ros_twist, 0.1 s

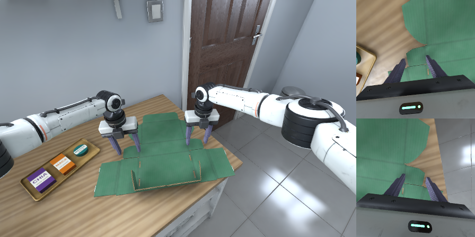R 608 -148 806, 0 6 -100, 5 -100 -6, 72. L 592 153 806, 0 -5 -100, 5 -100 5, 71. Base. Camera 154 -10 1356, 74 -9 -66, -12 -99 0

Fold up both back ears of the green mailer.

right_twist: {linear: {x: -0.013, y: 0.027, z: -0.031}, angular: {x: 0.00, y: 0.00, z: 0.00}}
right_gripper: {position: 0.072}
left_twist: {linear: {x: -0.002, y: -0.033, z: -0.031}, angular: {x: 0.00, y: 0.00, z: 0.00}}
left_gripper: {position: 0.071}
cmd_vel: {linear: {x: 0.000, y: 0.000}, angular: {z: 0.00}}
